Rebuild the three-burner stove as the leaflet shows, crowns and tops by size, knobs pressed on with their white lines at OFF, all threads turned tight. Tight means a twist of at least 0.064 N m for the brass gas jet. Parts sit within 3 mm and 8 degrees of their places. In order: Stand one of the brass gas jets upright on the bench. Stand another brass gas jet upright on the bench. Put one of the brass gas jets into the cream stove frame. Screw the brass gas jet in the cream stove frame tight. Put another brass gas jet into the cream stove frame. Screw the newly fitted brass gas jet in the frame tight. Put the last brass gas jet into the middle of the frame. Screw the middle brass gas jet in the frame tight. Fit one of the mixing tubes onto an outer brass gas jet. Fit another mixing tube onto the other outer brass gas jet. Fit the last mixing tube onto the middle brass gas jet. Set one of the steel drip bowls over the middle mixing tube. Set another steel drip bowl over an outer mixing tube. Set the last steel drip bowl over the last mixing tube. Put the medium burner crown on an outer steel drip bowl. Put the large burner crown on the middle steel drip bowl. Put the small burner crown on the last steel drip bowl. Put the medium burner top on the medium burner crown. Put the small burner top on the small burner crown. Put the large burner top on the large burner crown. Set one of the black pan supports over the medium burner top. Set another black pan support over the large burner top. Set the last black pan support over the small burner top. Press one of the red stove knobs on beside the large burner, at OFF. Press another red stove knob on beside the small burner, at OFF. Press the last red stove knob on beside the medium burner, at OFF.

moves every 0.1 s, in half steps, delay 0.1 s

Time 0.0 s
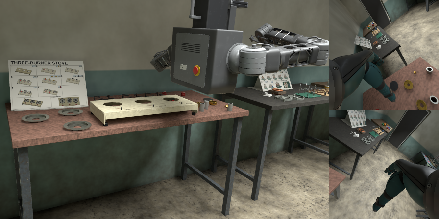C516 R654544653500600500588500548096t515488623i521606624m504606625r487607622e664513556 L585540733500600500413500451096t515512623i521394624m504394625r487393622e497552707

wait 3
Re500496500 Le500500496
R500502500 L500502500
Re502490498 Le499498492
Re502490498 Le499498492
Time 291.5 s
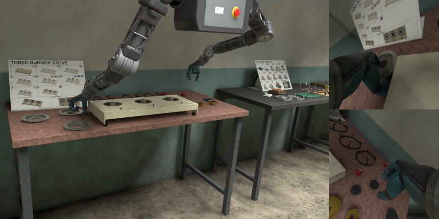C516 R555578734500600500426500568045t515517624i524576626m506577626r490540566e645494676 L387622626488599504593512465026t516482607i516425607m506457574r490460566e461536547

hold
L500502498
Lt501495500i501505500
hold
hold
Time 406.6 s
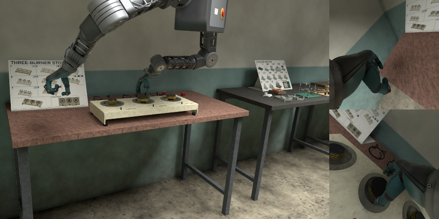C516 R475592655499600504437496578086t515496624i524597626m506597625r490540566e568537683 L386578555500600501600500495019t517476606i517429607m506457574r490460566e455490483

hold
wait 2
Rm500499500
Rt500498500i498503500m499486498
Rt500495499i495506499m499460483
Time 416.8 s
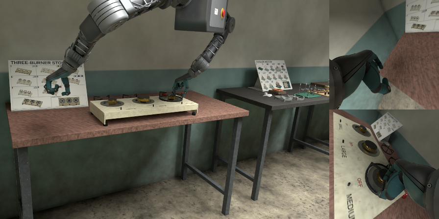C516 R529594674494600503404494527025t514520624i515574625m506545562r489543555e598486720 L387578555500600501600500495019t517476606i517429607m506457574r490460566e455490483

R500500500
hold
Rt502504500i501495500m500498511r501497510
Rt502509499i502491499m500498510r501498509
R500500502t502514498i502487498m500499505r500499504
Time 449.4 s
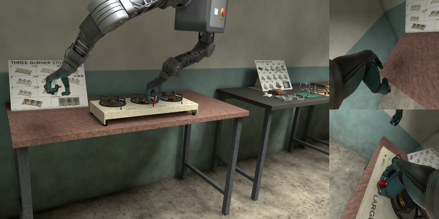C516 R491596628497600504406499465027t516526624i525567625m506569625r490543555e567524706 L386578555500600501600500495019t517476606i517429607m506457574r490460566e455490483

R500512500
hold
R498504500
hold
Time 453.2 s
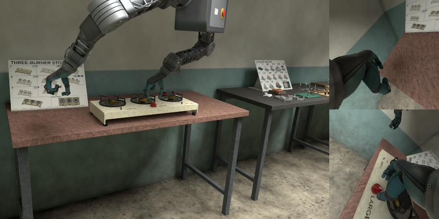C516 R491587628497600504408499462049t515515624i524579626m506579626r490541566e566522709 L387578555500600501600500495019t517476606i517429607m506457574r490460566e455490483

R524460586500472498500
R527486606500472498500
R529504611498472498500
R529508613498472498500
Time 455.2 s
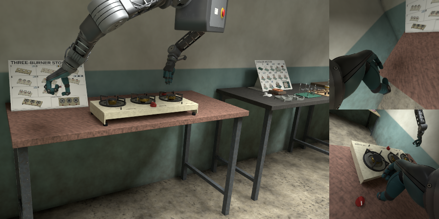C516 R515585723499600500469500405049t515515624i524578626m506579626r490541566e580475731 L387578555500600501600500495019t517476606i517429607m506457574r490460566e455490483

R507590525502488498500
R503572510502492498500
R500542502
R500516500502498500500
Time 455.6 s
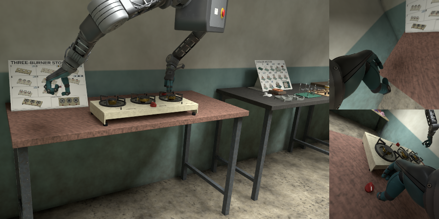C516 R517602730500600500479500402049t515515624i524578626m506579626r490541566e569486731 L386578555500600500600501495019t517476606i517429607m506457574r490460566e455490483

hold
hold
R500500500
R508512497
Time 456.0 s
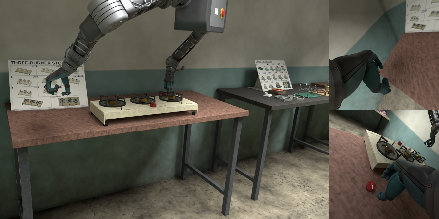C516 R517604730500600501480501402049t515515624i524578626m506579626r490541566e568488730 L386578555500600501600500495019t517476606i517429607m506457574r490460566e455490483

R523530493
R529546489
R525550491
R513546494502500502500
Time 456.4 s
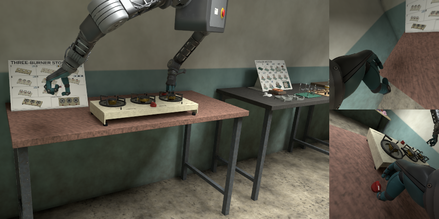C516 R521610729500600500480501402049t515515624i524578626m506579626r490541566e568490729 L387578555500600501600500495019t517476606i517429607m506457574r490460566e455490483

R506544499
R500534502
R498518500
R498504500500500500500
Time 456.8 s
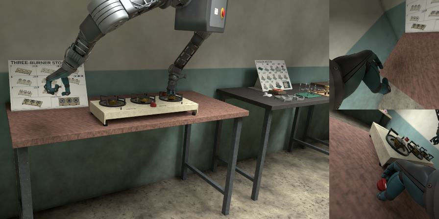C516 R522618729500600501480501402049t515515624i524578626m506579626r490541566e566496727 L386578555500600500600501495019t517476606i517429607m506457574r490460566e455490483

hold
Rt500505500i500495500m500494500
hold
Rt500505500i500495500m500494500
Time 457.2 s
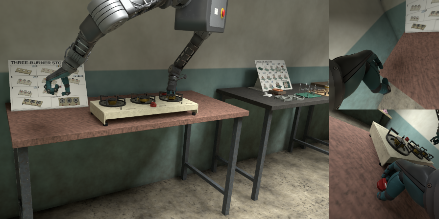C516 R522618729500600501480501402042t515518624i524575626m506575626r490541566e565497727 L386578555500600501600500495019t517476606i517429607m506457574r490460566e455490483

Rt500504500i500494500m500494500
Rt500504500i500494500m500494500
Rt500504500i500494500m500494500
Rt500504500i500494500m500494500
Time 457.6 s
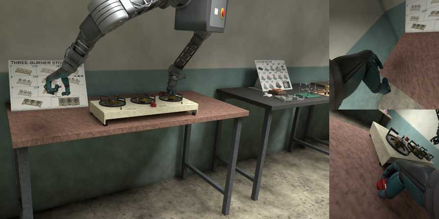C516 R522618729500600501480501402032t515521625i524568626m506568626r490541566e565497727 L386578555500600501600500495019t517476606i517429607m506457574r490460566e455490483

Rt500501500i500499500m500499500
Rt501514497i499494498m500494497r500500498
Rt503528492i498488496m500488495r500500497
Rt504536486i498483494m499483492
Rt503534487m499484493r500500497
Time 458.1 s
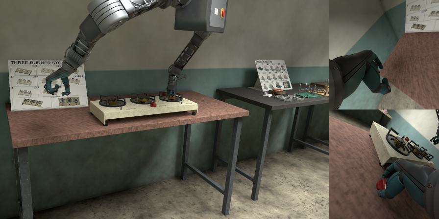C516 R522618729500600501480501402029t515523624i524567625m506567625r490541565e565497727 L386578555500600501600500495019t517476606i517429607m506457574r490460566e455490483

R500484500t503535487i498481494m499482493r500500497
R500458500t503534488
R500428502r500500497e531440521
R502404502
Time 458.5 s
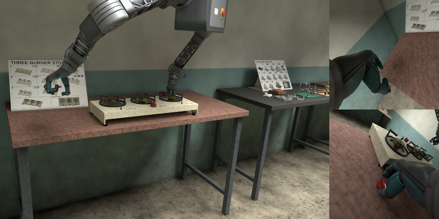C516 R522613729500600502480501402026t514524624i525567625m506565625r490541561e569491729 L386578555500600501600500495019t517476606i517429607m506457574r490460566e455490483

R500390496
R497386492t505534487m500485493r500501497
R487394475
R473408455
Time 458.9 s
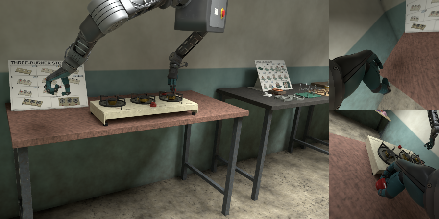C516 R522594728500600502480502402026t514524624i525567625m506565625r490541559e577479731 L387578555500600501600500495019t517476606i517429607m506457574r490460566e455490483

R460434430498496498500r500501499
R448462414
R440484404498496500500
R440496402500496500500
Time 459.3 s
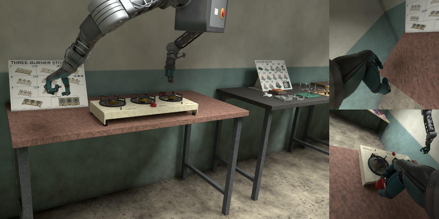C516 R515580716500600501482501402026t515524624i525567625m507565625r490542556e581473731 L387578555500600501600500495019t517476606i517429607m506457574r490460566e455490483

R442500402500496500500
R440500402500496500500e450528506
R440500400498496500500
R440500402
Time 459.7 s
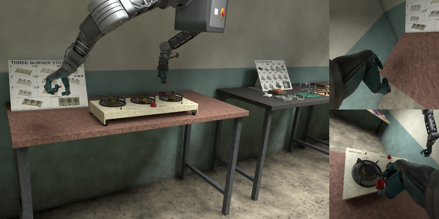C516 R502579694500600501485501401026t515524624i525567625m507565625r490542556e570480732 L387578555500600501600500495019t517476606i517429607m506457574r490460566e455490483

R442502400500496500500
R442502402500496502500
R440500402500496502500
R440500402500496500500e420536487
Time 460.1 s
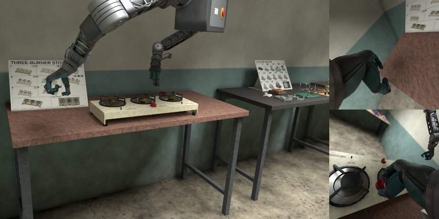C516 R491580676500600501487501401026t515524624i525567625m507565625r490542556e561486731 L387578555500600500600500495019t517476606i517429607m506457574r490460566e455490483

R440500400500496500500t505535486i496481493r500501499e411534482
R440500402500496500500
R442500402500496500500
R442500402
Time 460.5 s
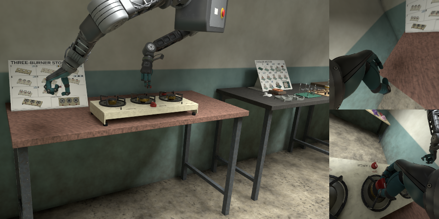C516 R479580656500600501490501401026t515524624i525567625m507565625r490543555e544494727 L386578555500600500600501495019t517476606i517429607m506457574r490460566e455490483

R440500402500496502500
R440500402e412528450
R440500402500496502500e413524444
R440500402e416522435
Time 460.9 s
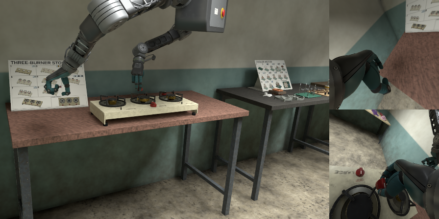C516 R468580637500600501492501400026t516524624i525567625m507565625r490543555e527501718 L387578555500600500600500495019t517476606i517429607m506457574r490460566e455490483

R440502402498496500500e421524429
R442504402498496500500e424522422
R445520408500496500500
R452546421500496502500
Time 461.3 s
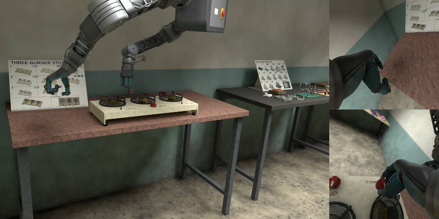C516 R456581617500600501495501400026t516524624i525567625m507565625r490543555e511505704 L386578555500600500600500495019t517476606i517429607m506457574r490460566e455490483

R467566443500496502500
R483568472
R495550491
R498526500
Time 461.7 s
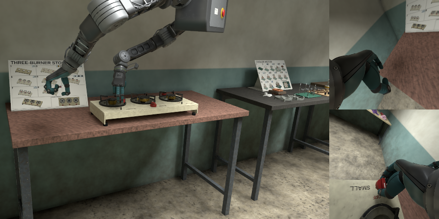C516 R449591605500600501497501400026t516524624i525567625m507565625r490543555e504512689 L386578555500600500600500495019t517476606i517429607m506457574r490460566e455490483

hold
R500500500500498500500
hold
R500500500
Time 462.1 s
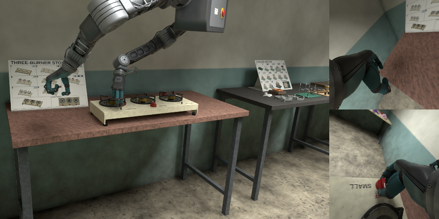C516 R449595605500600501498501400026t516524624i525567625m507565625r490543555e504513688 L386578555500600501600500495019t517476606i517429607m506457574r490460566e455490483

hold
R500502500495492505500
R502504498491486507500
R504508498491486505500
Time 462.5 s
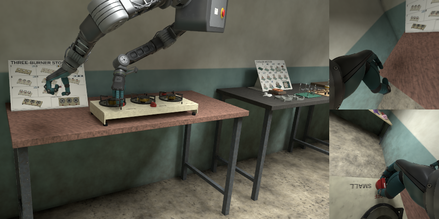C516 R448595605499600500500500400026t516524624i525567625m507565625r490543555e504514687 L386578555500600501600500495019t517476606i517429607m506457574r490460566e455490483

R502510496494490503500
R500512496496496502500
R500514498
R500510502500500500500
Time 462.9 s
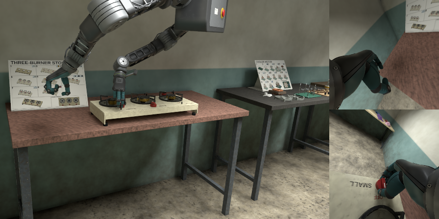C516 R449597604496600495507495400026t516524624i525567625m507565625r490543555e506516686 L386578555500600501600500495019t517476606i517429607m506457574r490460566e455490483

R500504500
hold
hold
R500508500t505535486i496480493m499486494
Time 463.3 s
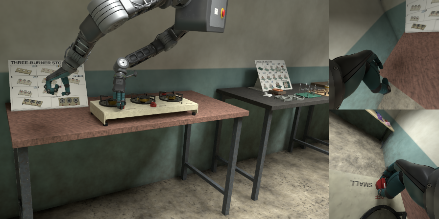C516 R449598604496600495507495400026t516524624i525567625m507565625r490543555e506516686 L386578555500600501600500495019t517476606i517429607m506457574r490460566e455490483

R500514500
R500512500
hold
hold
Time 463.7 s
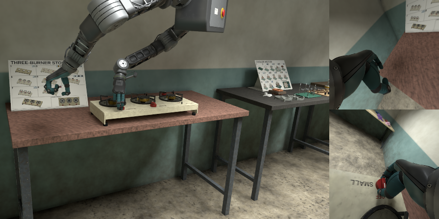C516 R449599604496600495507495400026t517524624i524567625m507564625r490543555e506517685 L386578555500600501600500495019t517476606i517429607m506457574r490460566e455490483

R500504500500494500500
R500504500500490500500t502535486
R500510500500490500500
R502514500
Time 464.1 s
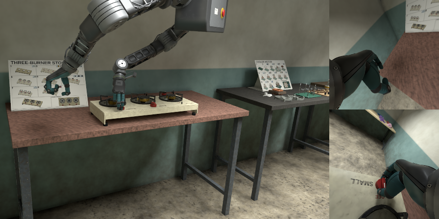C516 R449599604496600494512495401026t518524624i524567625m506564625r490543555e505517684 L386578555500600501600500495019t517476606i517429607m506457574r490460566e455490483

R502520500
R502522500e497502492
R502514502t501534487i498481494m499485494
R502506502
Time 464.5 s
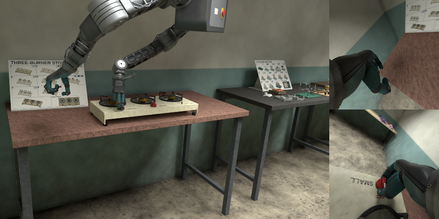C516 R449600604497600494513495401026t518524624i523567625m506564624r490543555e505517683 L386578555500600501600501495019t517476606i517429607m506457574r490460566e455490483

R502498500
R502490500
R500490500
hold
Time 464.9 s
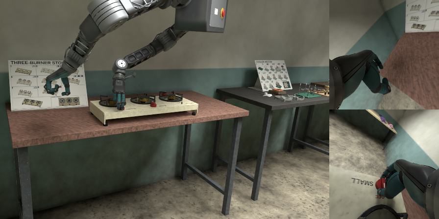C516 R449599604496600495513495401026t518524624i524567626m506564625r490543555e505516684 L386578555500600501600500495019t517476606i517429607m506457574r490460566e455490483

R500492500
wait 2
Rt501518495i498490497m500492496
Rt501500500i500499500m500499500
Rt500498500i500502500m500502500
Rt500496500i500504500m500504500
Rt499492499i500510499m500512499r500499503
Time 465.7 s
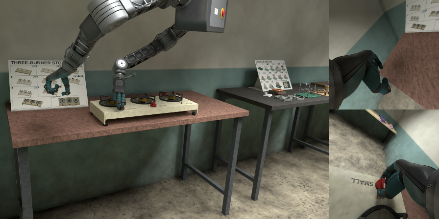C516 R449599604496600494513495401031t518521624i524569626m506566626r490543555e505516684 L386578555500600501600500495019t517476606i517429607m506457574r490460566e455490483

Rt498493500r500499505
Rt498497500i500505500r500499505
Ri499500500m500502500r500499505
R500486500t499499500i499502500m500503500r500499505
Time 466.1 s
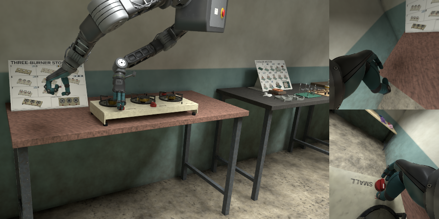C516 R449598604496600495513495401047t516515624i524578625m506576625r490542560e505516684 L386578555500600501600500495019t517476606i517429607m506457574r490460566e455490483

R500462500r500499504
R500432500500506500500t499500500i500501500m500501500r500499503
R500410502502516500500r500499502
R506408515502526500500e507456564
